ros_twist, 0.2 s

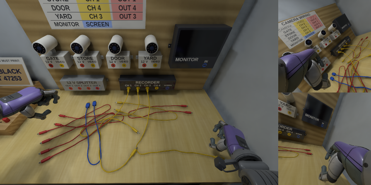R 405 -292 75, 49 8 -87, 79 -46 41, 13, tips 17 27 106, 17 66 108, 6 43 74, -10 40 66. L 458 314 183, 39 -20 -90, -80 42 -44, 13, tips 17 -27 107, 17 -67 108, 7 -43 74, -10 -40 67. Base. Head 0 43. Camera 177 0 515, 74 0 -68, 0 -100 0

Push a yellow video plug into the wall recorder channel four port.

right_twist: {linear: {x: 0.222, y: 0.021, z: -0.005}, angular: {x: 0.61, y: 0.20, z: -0.90}}
right_gripper: {position: 0.013}
right_thumb: {thumb_x: 0.000, thumb_y: 0.000, thumb_z: 0.000}
right_index: {index_x: 0.000, index_y: 0.000, index_z: 0.000}
right_middle: {middle_x: 0.000, middle_y: 0.000, middle_z: 0.000}
right_ring: {ring_x: 0.000, ring_y: 0.000, ring_z: 0.000}
left_twist: {linear: {x: 0.000, y: 0.000, z: 0.000}, angular: {x: 0.00, y: 0.00, z: 0.00}}
left_gripper: {position: 0.013}
left_thumb: {thumb_x: 0.000, thumb_y: 0.000, thumb_z: 0.000}
left_index: {index_x: 0.000, index_y: 0.000, index_z: 0.000}
left_middle: {middle_x: 0.000, middle_y: 0.000, middle_z: 0.000}
left_ring: {ring_x: 0.000, ring_y: 0.000, ring_z: 0.000}
cmd_vel: {linear: {x: 0.000, y: 0.000}, angular: {z: 0.00}}
head: {pan: 0.00, tilt: 0.00}
